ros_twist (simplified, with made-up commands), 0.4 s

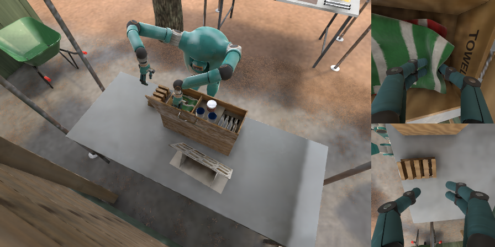R 472 -276 315, 6 0 -100, 100 -5 6, 50, tips 0 -34 145, 12 33 146, -12 33 147. L 565 -10 194, 23 -2 -97, 97 -9 24, 23, tips 0 20 145, 12 -19 146, -12 -20 146. Base. Camera 1237 396 1382, -44 -22 -87, -40 92 -3

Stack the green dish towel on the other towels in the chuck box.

right_twist: {linear: {x: 0.000, y: 0.000, z: 0.000}, angular: {x: 0.00, y: 0.00, z: 0.00}}
right_gripper: {position: 0.050}
right_thumb: {thumb_x: 0.000, thumb_y: 0.000, thumb_z: 0.000}
right_index: {index_x: 0.000, index_y: 0.000, index_z: 0.000}
right_middle: {middle_x: 0.000, middle_y: 0.000, middle_z: 0.000}
left_twist: {linear: {x: 0.008, y: 0.005, z: 0.070}, angular: {x: 0.01, y: 0.00, z: 0.00}}
left_gripper: {position: 0.026}
left_thumb: {thumb_x: 0.000, thumb_y: 0.000, thumb_z: 0.000}
left_index: {index_x: 0.000, index_y: 0.000, index_z: 0.000}
left_middle: {middle_x: 0.000, middle_y: 0.000, middle_z: 0.000}
cmd_vel: {linear: {x: 0.000, y: 0.000}, angular: {z: 0.000}}
